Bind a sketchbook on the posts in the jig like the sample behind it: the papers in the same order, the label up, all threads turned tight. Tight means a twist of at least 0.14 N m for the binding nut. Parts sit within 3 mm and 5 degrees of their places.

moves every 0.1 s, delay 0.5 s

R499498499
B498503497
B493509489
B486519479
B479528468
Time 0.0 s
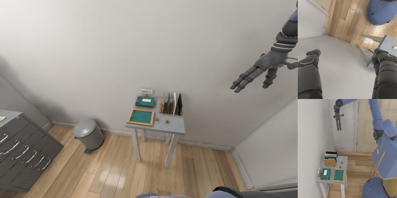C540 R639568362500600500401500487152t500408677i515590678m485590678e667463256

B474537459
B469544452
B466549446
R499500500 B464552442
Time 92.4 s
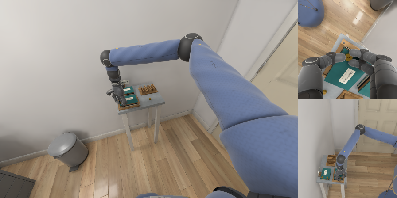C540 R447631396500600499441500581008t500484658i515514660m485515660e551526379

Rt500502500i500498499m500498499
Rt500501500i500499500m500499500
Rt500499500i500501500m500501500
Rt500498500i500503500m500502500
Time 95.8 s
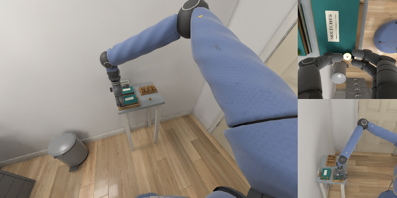C540 R446630397500600500546500411022t500477658i515521660m485521660e543496369

R499498499501448500500
R500499498501448500500
R500498498500447500500e483482486
R500499498500446500500
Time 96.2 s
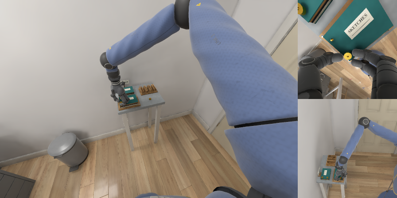C540 R446630396500600500598500479022t500477658i515521660m485521660e537487364

R499500498500446500500
R500501499500447500500
R500500499500450500500
R500499499500468500500
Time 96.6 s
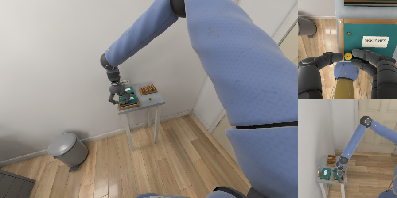C540 R446630396500600500584500554022t500477658i515521660m485521660e531478358

hold
hold
hold
Rt500506500i500495500m500495500
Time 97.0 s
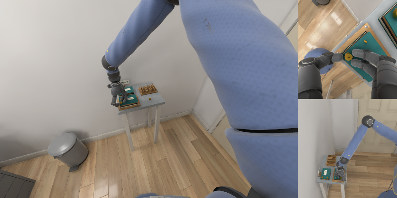C540 R446631396500600499531501595022t500477658i515521660m485521660e523472352

hold
Rt500505500i500495500m500495500
Rt500499500i500495500m500495500
Rt500498500i500501500m500499500
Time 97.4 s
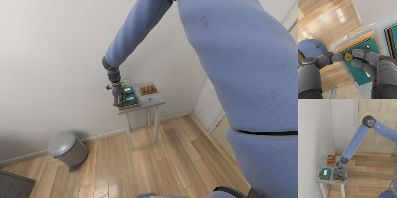C540 R447631396500600499521501598022t500477658i515521660m485521660e522471351

Rt500501499i500499499m500499499
Rt500504498i500497498m500498498
hold
R499499499501512500500t500502499
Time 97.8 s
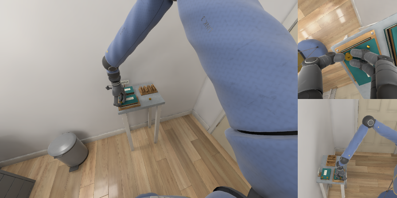C540 R447631396500600499521501598013t500480659i515517660m485516660e522471351

R499499499501533500500t500502499e519520519
R499499500500548500500m500498499
R500499500499553500500t500503499i500497498m500497499
R499499499500554500500t500503498m500497499
R499499499500554500500
R499499499500554500500t500505498i500496498m500496499
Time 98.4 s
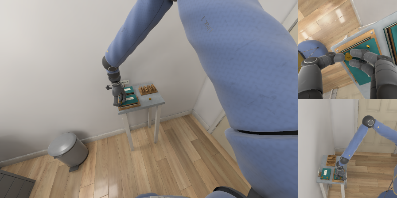C540 R447631396500600500543500590010t500483658i515516660m485516659e526474355

R500499500500553500500
R500499500500552500500e510521512
R500499499500551500500i500496498
R500499499500551500500
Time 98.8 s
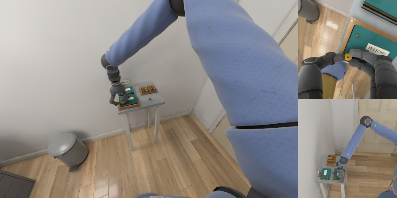C540 R446631396500600500591500542009t500483657i515515660m485514659e535484362

R501499499500551500500
R501499499500552499500e507521509
R501499499500551499500
R501499498500547500500e505518507
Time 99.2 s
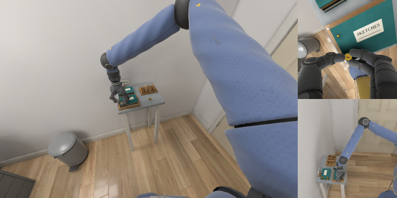C540 R446631397499600500594500465009t500483657i515514660m485514659e541492367

R501499498500544500500e503510504
R501499498500544500500
R501500498500546499500e503517506
R501500497500548500500
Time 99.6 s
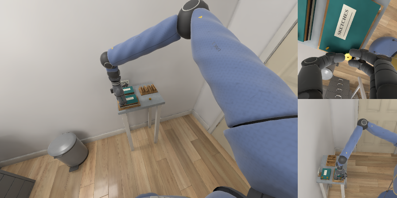C540 R446631397500600500543500410008t500483657i515514660m485513659e545501371

R501500497500548500500e504518506
R501500497500549500500
R501500497500549500500
R500500496500549500500t500505498i500495497e502519505
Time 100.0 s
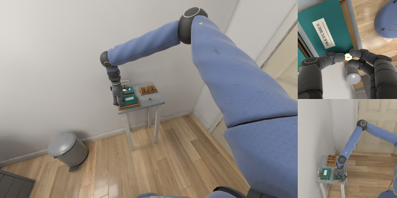C540 R447631397500600500476500403008t500483657i515514660m485513659e547506373

R500499496500549500500e500517504
R499499496500549500500e501517504
R499499496499549500500e501518504
R499499497499549500500e500515503
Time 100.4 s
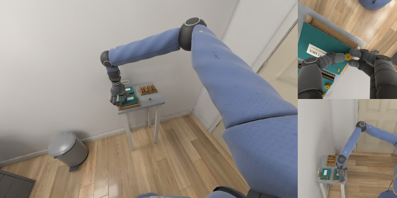C540 R447631397500600500417500444008t500483657i515514660m485514659e550514376

R498500497500549500500
R498500497500548500500
R498499498500546500500e500507501
R498499498500545500500
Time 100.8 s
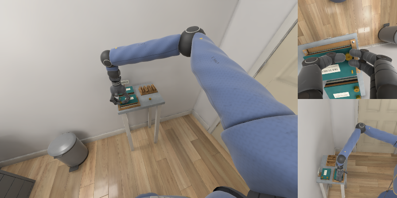C540 R447631397500600500401500514008t500484657i515515660m485514660e551521377

R498499498500534500500e500505501
R499499499500516500500
R499499499
hold
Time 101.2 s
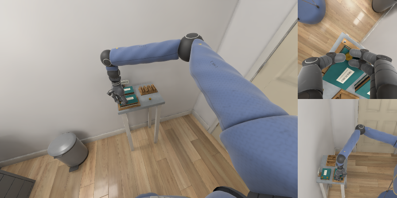C540 R447631396500600499442501581008t500484657i515514660m485514659e551525378

hold
Rt500502499i500497498m500498499
Rt500501500i500499500m500499500
Rt500498500i500501500m500502500
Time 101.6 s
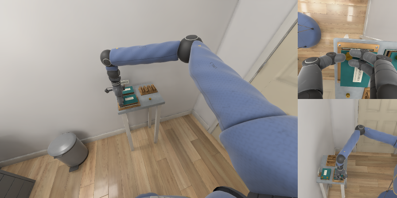C540 R447631396500600499469501595008t500484657i515514660m485514659e551526379

Rt500497500i500503500m500503500
Rt500496500i500504500m500504500
Rt500495501i500506500m500507500
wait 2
Ri500501500m500501501
hold
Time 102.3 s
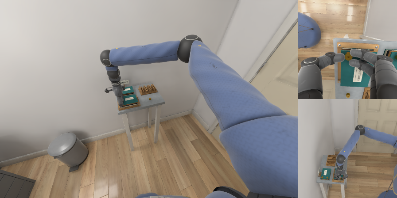C540 R447631396500600499469501595015t500480658i515518660m485517659e551526379

R499498499500489500500
R500497499500470500500
R500497499500456500500
R500497499500451500500e498486497
R500498499500451500500
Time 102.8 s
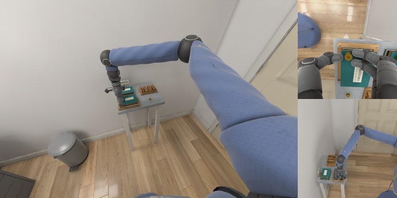C540 R447631396500600500469501595022t500477658i515522660m485522660e551526379

R499498500500451500500
R499499500500451500500e496487497
R499498500500451500500
R499498499500451500500e495485496
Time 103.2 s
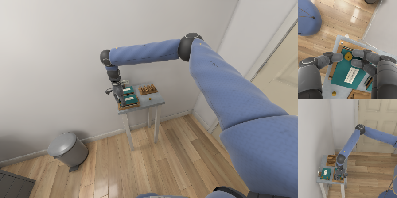C540 R447630396500600499423501563022t500477659i515522660m485522660e551521378

R499499499500451500500
R499498500501451500500e494484495
R499499499500451500500
R499499500500450500500
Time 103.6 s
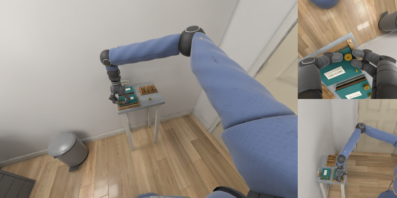C540 R447630396500600500400500504022t500477659i515522660m485522660e550515376

R499499500500449500500e492484494
R499498499501449500500
R499498498501449500500e490481492
R499499499500449500500
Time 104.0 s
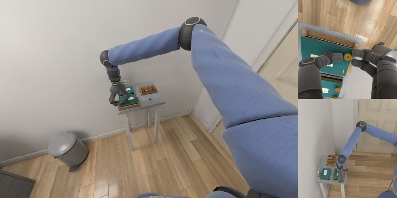C540 R447630397500600500429500429022t500477659i515522660m485522660e547507374

R498498500500449500500
R498499499500448500500e488482491
R499499498500448500500
R499498498500449500500
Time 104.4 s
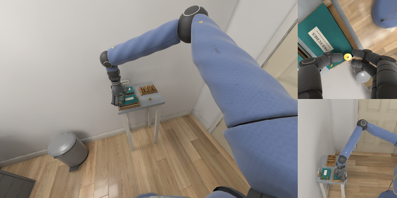C540 R447630397500600500489500401022t500477659i515522660m485522660e544499371

R499498499501449500500
R499499498501447500500e485481487
R499498498500447500500
R499498498500447500500
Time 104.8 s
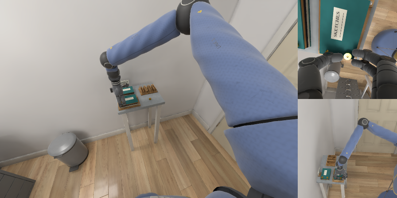C540 R446631397500600500569500427022t500477659i515522660m485522660e539491367

R500499499500446500500
R500499499500446500500e481483485
R500500498500447500500
R500500498501447500500
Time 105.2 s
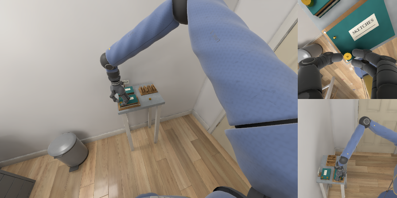C540 R446630396500600500600500497022t500477659i515522660m485522660e533482361

R500500499500446500500
R500500499500458500500
R500499500500480500500
hold
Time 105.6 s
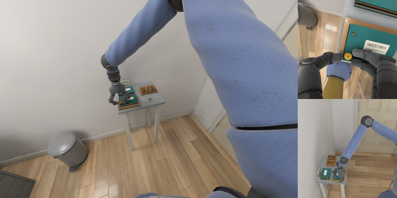C540 R446630396500600500578500562022t500477659i515522660m485522660e526474354

hold
R499499499
Rt500506500i500495500m500495500
hold
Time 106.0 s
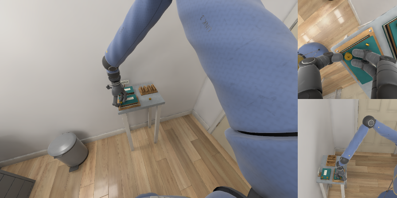C540 R447631396500600500521500598022t500477659i515522660m485522660e520469350

Ri500495500m500495500
Rt500499500i500495500m500495500
Rt500498500i500495500m500495500
Ri500500499m500495500
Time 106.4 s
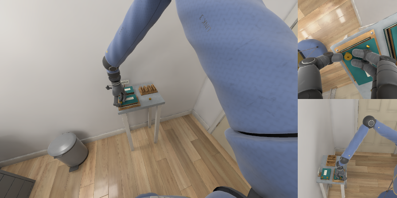C540 R447631396500600499521501598020t500478659i515521660m485521660e520470350

Rt500502499i500499499m500499499
Rt500505498i500497498m500498498
hold
hold
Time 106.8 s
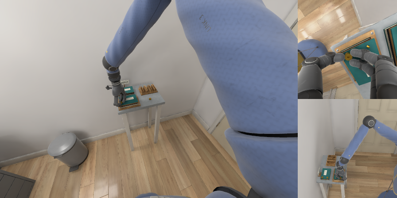C540 R447631396500600499522501598012t500480659i515516660m485513661e520470350

R499499499500511500500i500495498m500496498
R499499499500531500500e519519520
R499500499500546500500t500504499e536536534
R500500499500553500500i500495498m500495498
R500500499500554500500t500505498i500495498m500495497
R499500499500553500500
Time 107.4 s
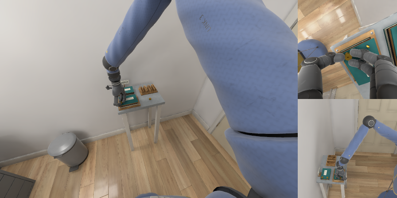C540 R447631396500600499528501596010t500482658i515515660m485514660e521470350

R499500499500552500500
R499500499500552500500
R500500499500552500500
R500500499500552500500
